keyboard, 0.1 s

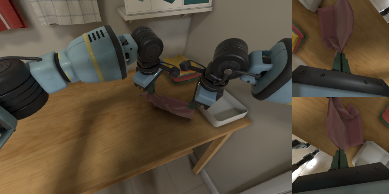R 164 362 323, -13 97 20, 39 -14 91, 2. L 21 359 395, 9 98 20, -61 22 -76, 2. Base. Head 0 45. Camera 521, 0 71 71, 100 0 0

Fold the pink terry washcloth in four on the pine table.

R> a3 r7 w1 i1 q1 x1 L> a4 r7 s3 q2 l1 x2
